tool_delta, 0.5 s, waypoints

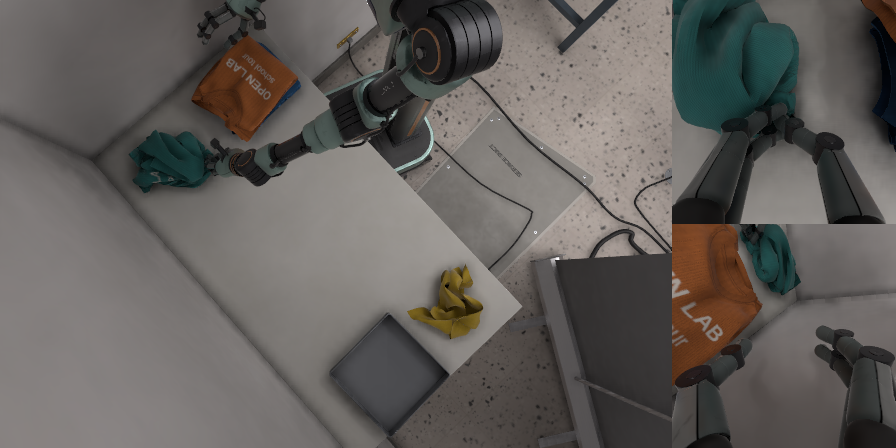R -293 1128 581, -70 49 -52, -45 -87 -21, 70, tips 0 -45 145, 12 43 146, -12 43 146. L -336 1302 319, -61 74 27, 62 24 75, 0, tips 0 -3 143, 12 -5 148, -12 4 142. Base. Camera 1322, 0 99 10, 100 0 0

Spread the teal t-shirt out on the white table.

R500500501500500500501t500499500i500500500m500500500 L498499501500500500500t500476483i500527484m500513493 B500500500
